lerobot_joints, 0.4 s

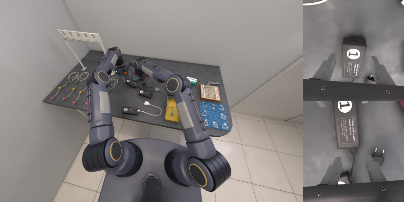R joints -27 81 20 35 -33 66 -19, 607 185 63, 11 21 -97, 88 -48 0, 45. L joints 15 72 20 24 -26 92 -124, 655 291 58, -13 -23 -96, 88 -48 0, 63. Torso joints 488. Camera 44 10 689, 54 6 -84, 11 -99 0
{"right_j1.pos": -26.9, "right_j2.pos": 81.4, "right_j3.pos": 20.2, "right_j4.pos": 34.6, "right_j5.pos": -32.8, "right_j6.pos": 66.1, "right_j7.pos": -19.1, "right_grip.pos": 41, "left_j1.pos": 14.8, "left_j2.pos": 71.7, "left_j3.pos": 20.0, "left_j4.pos": 24.0, "left_j5.pos": -26.3, "left_j6.pos": 91.9, "left_j7.pos": -124.0, "left_grip.pos": 58, "t1.pos": 488.5}

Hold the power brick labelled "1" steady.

{"right_j1.pos": -26.6, "right_j2.pos": 82.2, "right_j3.pos": 19.7, "right_j4.pos": 35.5, "right_j5.pos": -33.1, "right_j6.pos": 64.2, "right_j7.pos": -18.8, "right_grip.pos": 22, "left_j1.pos": 15.6, "left_j2.pos": 73.3, "left_j3.pos": 19.7, "left_j4.pos": 24.6, "left_j5.pos": -26.4, "left_j6.pos": 89.6, "left_j7.pos": -124.4, "left_grip.pos": 58, "t1.pos": 488.4}
